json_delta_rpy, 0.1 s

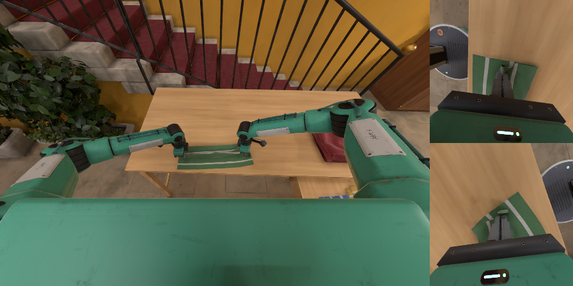R 537 -190 852, -5 -21 -98, -95 30 -2, 3. L 516 188 852, -5 0 -100, 100 0 -5, 2. Base. Head 0 57. Camera 126 1 1606, 54 0 -84, 0 -100 0

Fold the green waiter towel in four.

{"right": {"position": {"x": 0.9, "y": 0.0, "z": -0.8}, "rotation": {"roll": -0.1, "pitch": 0.5, "yaw": -0.2}, "grip": 0.01}, "left": {"position": {"x": 0.7, "y": -0.8, "z": -1.7}, "rotation": {"roll": 0.0, "pitch": 0.5, "yaw": 0.0}}}
